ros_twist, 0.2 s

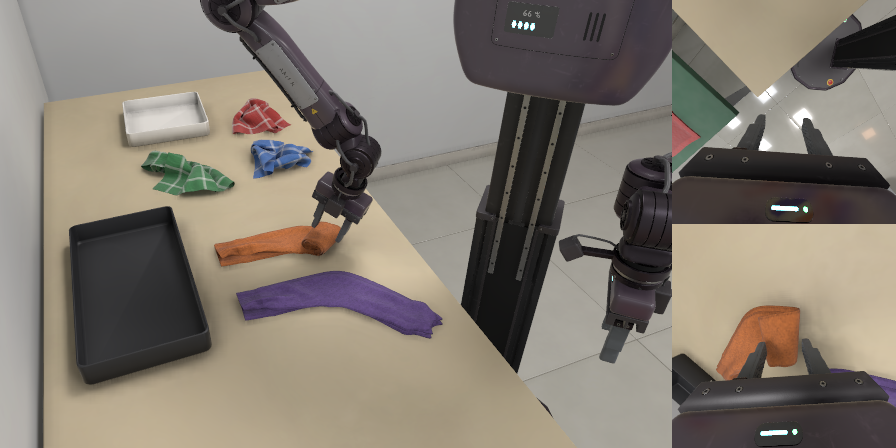R 31 -373 52, -2 -34 -94, 5 94 -34, 50. L 270 169 182, 0 0 -100, -100 0 0, 52. Base. Camera 942 28 803, -74 -31 -60, -39 92 0

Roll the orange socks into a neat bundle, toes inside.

right_twist: {linear: {x: 0.000, y: 0.000, z: -0.063}, angular: {x: -0.03, y: -0.01, z: 0.00}}
right_gripper: {position: 0.050}
left_twist: {linear: {x: 0.000, y: 0.000, z: 0.000}, angular: {x: 0.00, y: 0.00, z: 0.00}}
left_gripper: {position: 0.052}
cmd_vel: {linear: {x: 0.000, y: 0.000}, angular: {z: 0.00}}
